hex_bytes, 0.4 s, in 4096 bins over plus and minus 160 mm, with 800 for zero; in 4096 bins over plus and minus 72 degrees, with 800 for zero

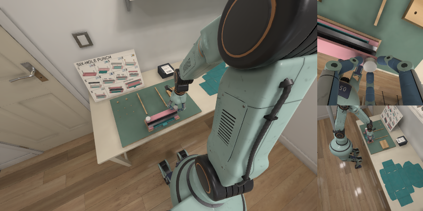R 111 571 376, 0 100 0, 96 0 29, 36, tips 0 -26 147, 22 13 146, -23 13 147. Base. Head -26 56. Camera 1469, 0 83 56, 100 0 0

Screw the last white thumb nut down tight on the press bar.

8008008007FF7FE2C3BF3800800800800800800800800800800800800800800
